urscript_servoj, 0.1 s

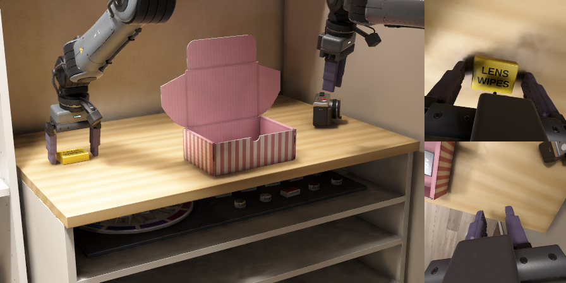R joints -21 2 -4 117 7 -86 -32, 344 -238 161, 17 0 -99, 49 -87 9, 32. L joints 28 7 4 36 -8 -52 2, 579 332 18, 21 1 -98, 3 -100 0, 93. Torso joints 644. Base. Camera -960 805 527, 84 -46 -29, -48 -87 -1
servoj([-0.3703, 0.0362, -0.0702, 2.0474, 0.1209, -1.5025, -0.5669]) # right
rq_move(167) # right
servoj([0.4890, 0.1227, 0.0749, 0.6293, -0.1480, -0.9085, 0.0399]) # left
rq_move(4) # left
set_torso([0.644])
set_base([0.000, 0.000, 0.0000])

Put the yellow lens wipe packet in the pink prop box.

servoj([0.4881, 0.1223, 0.0750, 0.6315, -0.1480, -0.9094, 0.0401]) # left
rq_move(88) # left
set_base([0.000, 0.000, -0.0001])
